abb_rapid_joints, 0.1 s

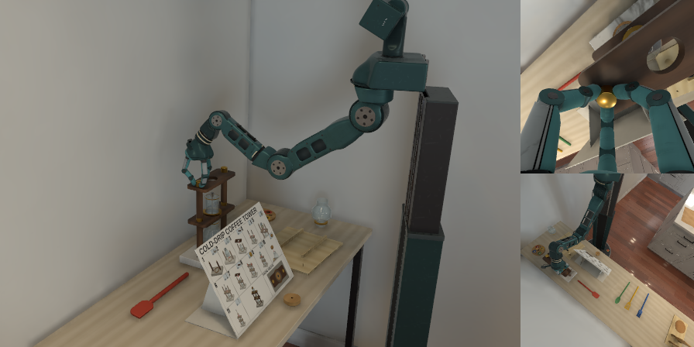R joints 14 46 78 13 -86 164, 642 -113 328, 0 1 -100, -100 -9 0, 18, tips 0 -18 150, 15 8 150, -15 9 150. Torso joints 756. Base. Camera 153 1765 1094, 13 -93 -35, -99 -16 3
MoveAbsJ [13.9,46.2,78.2,12.5,-86.2,164.5], vmax, fine, tool0;
g_MoveTo 18.3;
Set_thumb [0.0,-18.0,150.1];
Set_index [14.7,8.5,150.1];
Set_middle [-15.0,8.7,150.1];
Set_torso [755.8];
Set_base [0.0,0.0,0.0];

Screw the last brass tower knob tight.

MoveAbsJ [13.8,46.7,77.7,12.7,-86.3,163.5], vmax, fine, tool0;
g_MoveTo 7.0;
Set_thumb [0.0,-19.0,150.1];
Set_index [14.7,8.5,151.1];
Set_middle [-15.0,8.7,151.1];
